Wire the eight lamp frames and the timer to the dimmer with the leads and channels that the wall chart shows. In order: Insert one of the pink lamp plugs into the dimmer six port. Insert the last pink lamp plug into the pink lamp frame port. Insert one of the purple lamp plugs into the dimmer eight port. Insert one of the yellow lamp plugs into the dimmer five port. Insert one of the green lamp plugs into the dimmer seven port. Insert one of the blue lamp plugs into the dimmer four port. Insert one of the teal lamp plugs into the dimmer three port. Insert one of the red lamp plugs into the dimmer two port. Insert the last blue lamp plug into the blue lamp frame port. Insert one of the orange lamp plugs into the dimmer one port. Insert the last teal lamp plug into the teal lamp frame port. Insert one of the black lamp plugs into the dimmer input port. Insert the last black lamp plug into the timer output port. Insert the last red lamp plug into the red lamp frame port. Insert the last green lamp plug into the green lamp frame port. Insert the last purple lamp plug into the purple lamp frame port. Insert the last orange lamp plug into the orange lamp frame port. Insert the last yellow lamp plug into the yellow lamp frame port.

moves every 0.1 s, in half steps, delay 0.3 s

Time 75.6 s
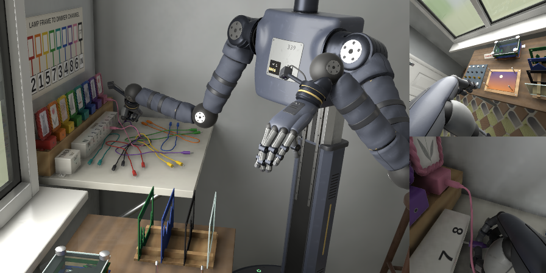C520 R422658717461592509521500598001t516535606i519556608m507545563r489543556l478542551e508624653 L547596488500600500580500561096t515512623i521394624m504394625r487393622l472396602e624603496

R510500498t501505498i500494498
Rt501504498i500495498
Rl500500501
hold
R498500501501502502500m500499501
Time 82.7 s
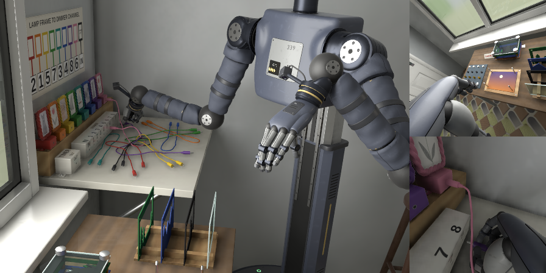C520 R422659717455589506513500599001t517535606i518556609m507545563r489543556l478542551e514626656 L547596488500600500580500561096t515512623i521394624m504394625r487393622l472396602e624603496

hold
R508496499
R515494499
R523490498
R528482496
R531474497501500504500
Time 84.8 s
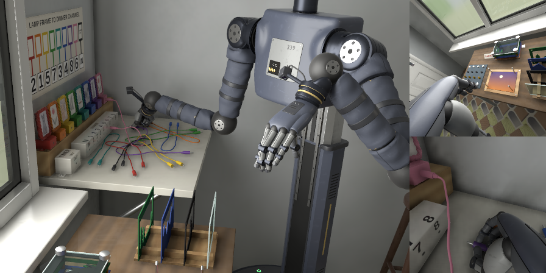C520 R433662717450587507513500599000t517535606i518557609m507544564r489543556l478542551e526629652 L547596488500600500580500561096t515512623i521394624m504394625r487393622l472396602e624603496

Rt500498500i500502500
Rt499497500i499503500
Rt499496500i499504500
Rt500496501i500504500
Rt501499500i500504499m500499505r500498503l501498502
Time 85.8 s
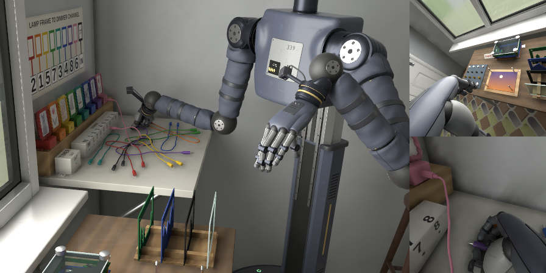C520 R433662717450587507513500599007t517531606i518564608m507543570r490541560l478540555e526629652 L547596488500600500580500561096t515512623i521394624m504394625r487393622l472396602e624603496

R510490498i500499500r500500502
R518482497
R526474496r500500502l501500501
R533470496e529502502
R528474496
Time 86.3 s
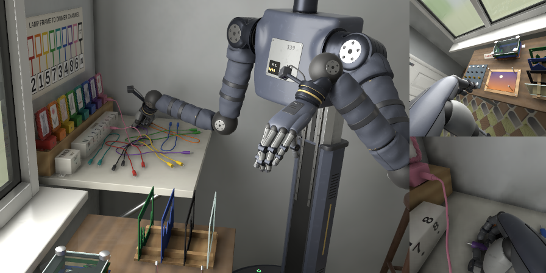C520 R435660717450586507513500599007t517531606i518563608m506543574r490541565l478539559e527630652 L547596488500600500580500561096t515512623i521394624m504394625r487393622l472396602e624603496

R518482497
R510490498
hold
hold
hold
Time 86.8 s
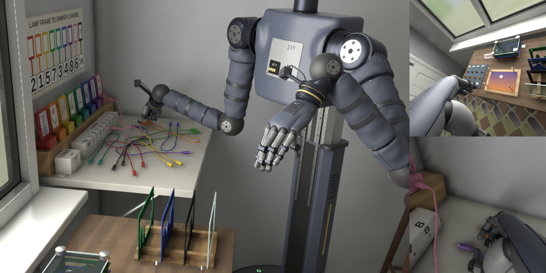C520 R441654716450586507513500599007t517531606i518563608m506543574r490541566l479539560e533630652 L547596488500600500580500561096t515512623i521394624m504394625r487393622l472396602e624603496

R501502504500494500500
R501502508500488500500
R502502510500488500500
R501502508500488500500
R501502504
hold
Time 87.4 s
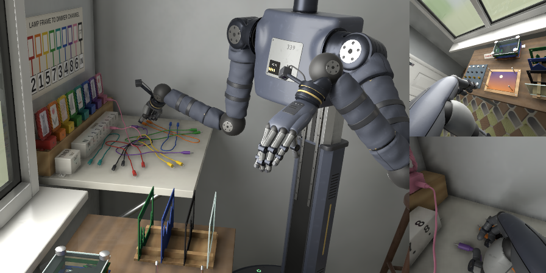C520 R441654717450587504508500600007t517531606i518563608m506543574r490541566l479539560e535630654 L547596488500600500580500561096t515512623i521394624m504394625r487393622l472396602e624603496

hold
R489510500
R478522500500502500500
R473530502
R477532500500502500500
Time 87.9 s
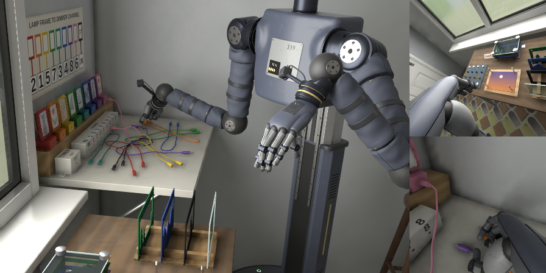C520 R442655718450587502504500600007t517531606i518563608m506543574r490541566l479539560e535630656 L547596488500600500580500561096t515512623i521394624m504394625r487393622l472396602e624603496

R485526499
R494520500
R500510500
hold
R500504500
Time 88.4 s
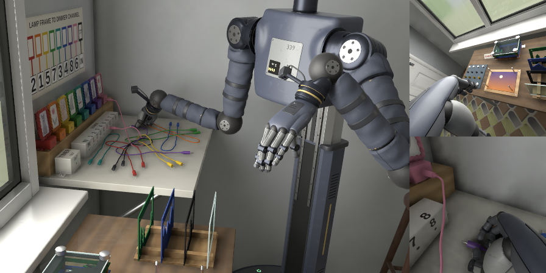C520 R436662718450587502505500600007t517531606i518563608m506543574r490541566l479539560e531630655 L546596488500600500580500561096t515512623i521394624m504394625r487393622l472396602e624603496

hold
hold
Rt500504500i500496500
Ri500495500
Ri500495500
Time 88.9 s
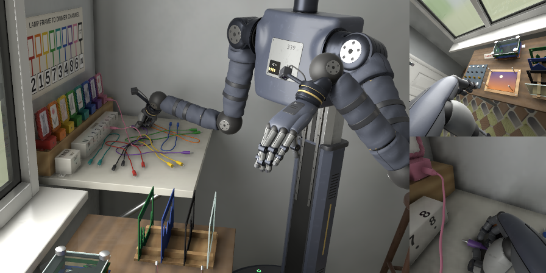C520 R436663718450587503505500600007t518531606i518563608m506543574r490541566l479539560e531630655 L547596488500600500580500561096t515512623i521394624m504394625r487393622l472396602e624603496

Rt500502500i501495500
Rt499498500i500499500
Rt500502499i501496498m500501499r500500498l500500499
Rt500505497i501494496m501500497r500500497l500500497
Rt500507497i501493496
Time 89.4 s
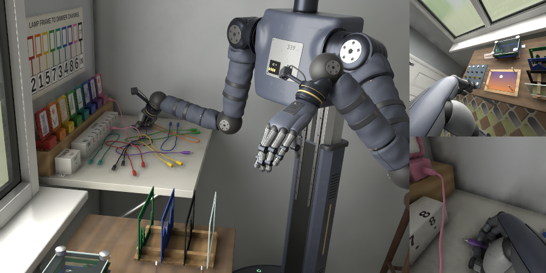C520 R436663718450587503505500600001t518534606i519558608m506543574r490541566l479539560e531630655 L547596488500600500580500561096t515512623i521394624m504394625r487393622l472396602e624603496

Ri501494497m500500497r500500497l501500497
Rm500500497r500500497
Rm500500497l501501498
Rm500500497r500500497l500500498
hold
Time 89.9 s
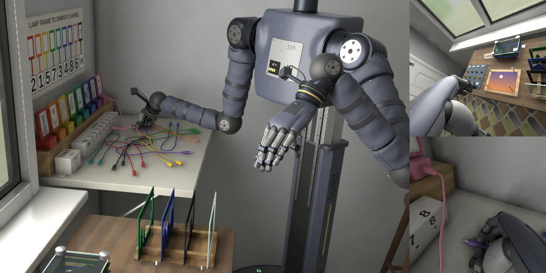C520 R436663718450587503505500600000t518535605i519557607m506543570r490540562l479539556e531630655 L547596488500600500580500561096t515512623i521394624m504394625r487393622l472396602e624603496

Rm500500497r500501497l500500498
hold
hold
R498496501t500507497i501492497m500501498r500501498l500501499
R496490500499502498500t500508496i501492496
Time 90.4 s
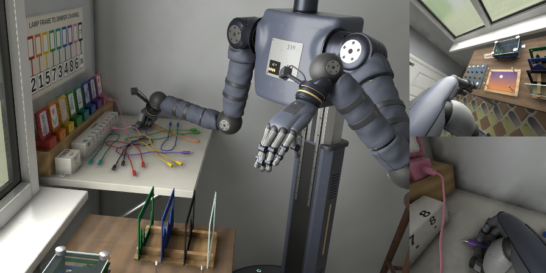C520 R436663718450587503505500600000t518535605i519557607m506543566r490541558l479540553e531630655 L547596488500600500580500561096t515512623i521394624m504394625r487393622l472396602e624603496

R489480500499504498500t501507497i501493497l500501499
R483476496499504498500t501504498i501495498m500501499r500501499l500501499
R476480494499506498500t501503499i501496499
R473490495501506497500i501496498
R477496496501504497500m500500501
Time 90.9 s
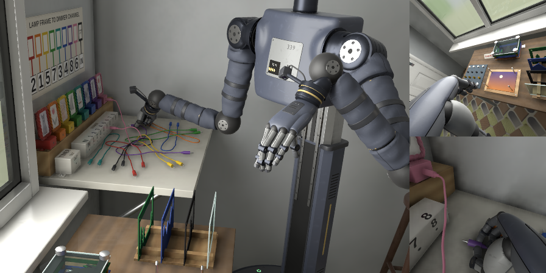C520 R434660718451587503507500600000t517535606i519557607m507544563r490542556l478541551e527629654 L547596489500600500580500561096t515512623i521394624m504394625r487393622l472396602e624603496

R484498497499504498500t500504498
hold
hold
hold
R492500501501502502500e498500505
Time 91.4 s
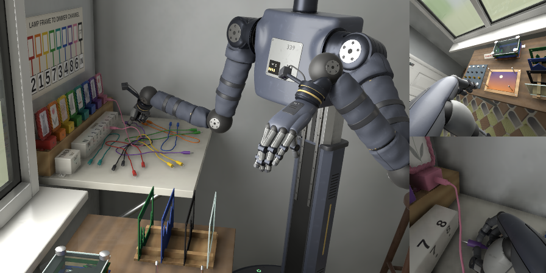C520 R429658717453588505511500599001t518535606i519557608m506545564r490543556l478542551e521628653 L546596488500600500580500561096t515512623i521394624m504394625r487393622l472396602e624603496

R484500502502506506500
R479500501500508506500
R477500500500508506500
R479500501502506506500
R483498500
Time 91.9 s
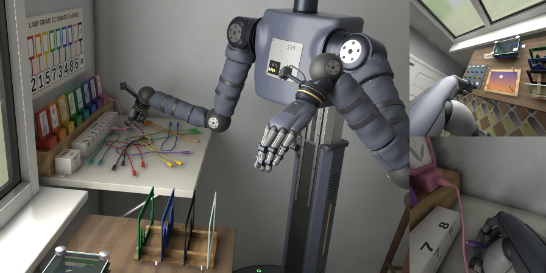C520 R427658717451587507514500599001t517535606i519557608m506545564r490543556l478542551e519628653 L547596489500600500580500561096t515512623i521394624m504394625r487393622l472396602e624603496

R487500500
R490500502
hold
hold
Rt501505498i501495498
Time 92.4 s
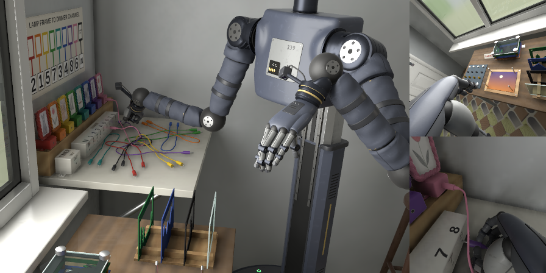C520 R422658717449585509518500598001t517535606i519557608m506545564r490543556l478542551e515627653 L547596488500600500580500561096t515512623i521394624m504394625r487393622l472396602e624603496

Rt501506498i501494497m500500499
Rt501509496i501492496
R496500501500502500500t502514493i502487492m500499500r500500501l501500501
Rt503517490i504484490
R494500500500504500500t503516492i503485491m500501500r500501500
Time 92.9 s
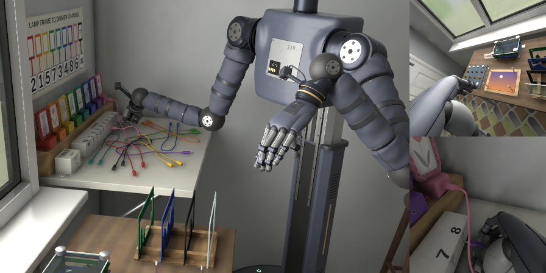C520 R422658717449585509518500598001t517535606i519556608m506545563r490543556l478542551e515627653 L547596488500600500580500561096t515512623i521394624m504394625r487393622l472396602e624603496

R492500501500504500500t503518490i503484489m500501499l500500499
R492498501500504500500
R490500502500506500500
R490502502500506500500
R489498500500506500500
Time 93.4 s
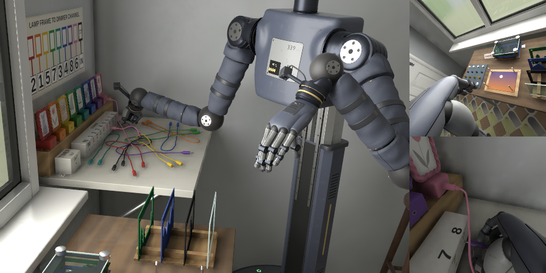C520 R421658717449585511520500598000t516536606i519556608m506545563r490543556l478542551e513626652 L547596488500600500580500561096t515512623i521394624m504394625r487393622l472396602e624603496

R489498500500506500500
R485500501500506500500
R483500500500506500500
R481500501500508500500
R479500501
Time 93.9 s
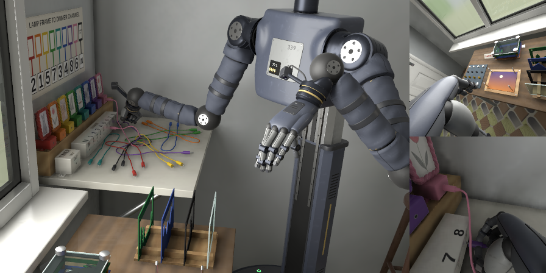C520 R420658717450585514526500597000t515536606i519556608m506545562r490543556l478542551e510625651 L547596488500600500580500561096t515512623i521394624m504394625r487393622l472396602e624603496

R477500500
R478500500
R478498500
hold
hold
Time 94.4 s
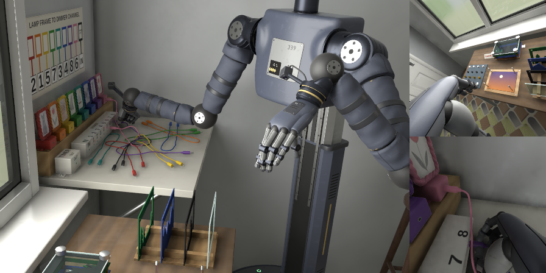C520 R418658717451586516530500595000t513536605i519557607m506545562r490543556l478542551e507624651 L547596488500600500580500560096t515512623i521394624m504394625r487393622l472396602e624603496

hold
R485498499t507514492i503485491m500500501r500499500l500500501
R487500499t506507497i501493496m500499505r500499502l501499503
R491500499t505498500i500503499m500498510r500499505l501498507
R496500500t504494502i499506500m500500508r500498505l500498504
R502502499t504493502i499506500m500500506
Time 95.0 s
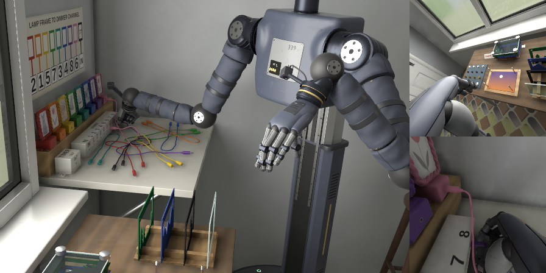C520 R418658717451586516530500595000t512537605i519557607m507545564r490543557l478541552e506624651 L547596489500600500580500561096t515512623i521394624m504394625r487393622l472396602e624603496

R508502499i499504501r500500502l500500502
Ri500501500r500500502
R505500502m499500502
R505498502i500499500r500500502l501500502 L498500501
R506492500r500500502
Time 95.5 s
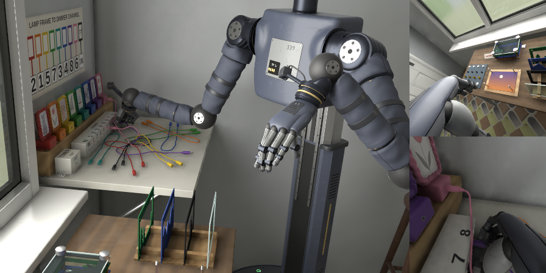C520 R418658717450585516530500595009t518530607i518564608m507544574r490541563l478539558e507624650 L547596488500600500580500561096t515512623i521394624m504394625r487393622l472396602e624603496

R512480493t499501499 L502500499
R523466487500496500500m501500500r500499501
R537458469498486501500
R548456452498478501500e565520484
R555456437499470498500e577520484
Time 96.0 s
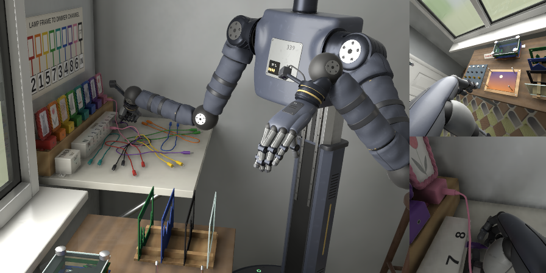C520 R421654716450586515529500596008t517530606i518564608m506543575r490541565l479539560e510625649 L547596488500600500580500561096t515512623i521394624m504394625r487393622l472396602e624603496

R556456428499464498500e584518485
R555462424498460501500e586514491
R551470425498454501500e597508519
R545484427497446499500e610498572
R540498431497440499500e615480617
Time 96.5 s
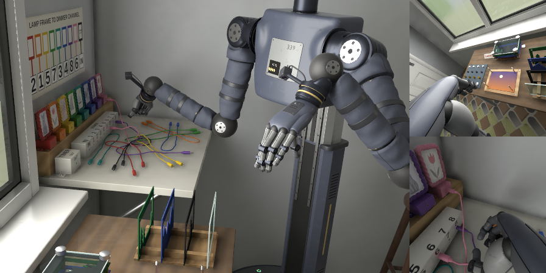C520 R435642699448586500501501600008t517531606i518563608m507543575r490540566l479539560e531630645 L547596488500600500580500561096t515512623i521394624m504394625r487393622l472396602e624603496

R537508435497436499500e608462634
R537512433495432498500e589452616 L499498503
R534512432495432498500e567450592
R532510430497432497500e550448582
R532510432497432497500e534446584
